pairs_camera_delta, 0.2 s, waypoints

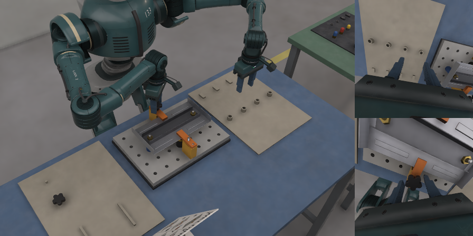R -79 -49 1427, -4 69 72, -26 69 -67, 51. L 256 -122 1442, -3 69 72, -78 43 -45, 50. Base. Camera 1971, 3 -69 -72

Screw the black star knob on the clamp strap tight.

R: position x=+1 y=+1 z=+0 rotation rx=+1.6 ry=-33.9 rz=-36.2 | L: position x=-1 y=+0 z=+0 rotation rx=-0.4 ry=-0.6 rz=+0.5 | base forward=+0 left=+0 turn_left=+0.0
